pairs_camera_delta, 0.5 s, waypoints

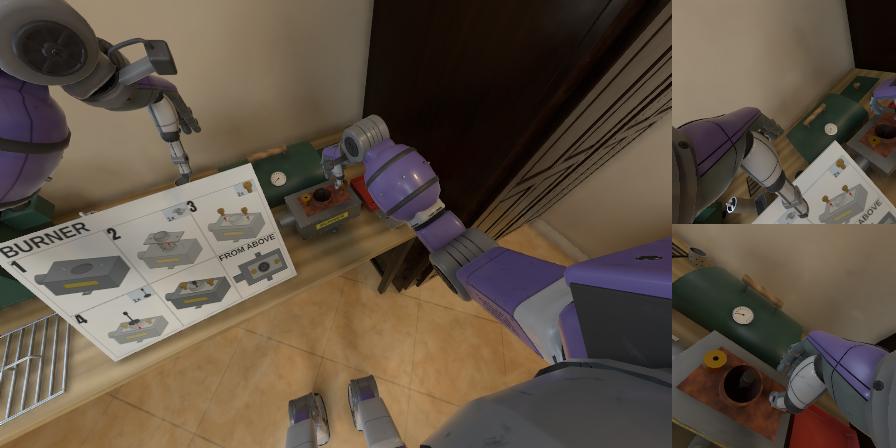R -5 -126 656, 0 56 83, -47 -73 50, 31, tips 18 25 124, 24 71 125, 6 71 126, -10 40 66. L -248 -130 388, 0 56 83, 25 80 -54, 96, tips 15 12 123, 21 -106 124, 4 -106 125, -13 -107 122. Base. Head -14 56. Camera 580, 0 -56 -83

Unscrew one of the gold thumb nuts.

R: position x=+24 y=+11 z=-5 rotation rx=+0.0 ry=+0.0 rz=+0.1 grip=+4 thumb thumb_x=-3 thumb_y=-3 thumb_z=+1 index index_x=+0 index_y=+0 index_z=+0 middle middle_x=+0 middle_y=+0 middle_z=+0 ring ring_x=+0 ring_y=+0 ring_z=+0 | L: position x=+1 y=-1 z=-1 rotation rx=+0.0 ry=-0.1 rz=+0.0 | base forward=+0 left=+0 turn_left=+0.0 | head pan=+0.5 tilt=-0.7
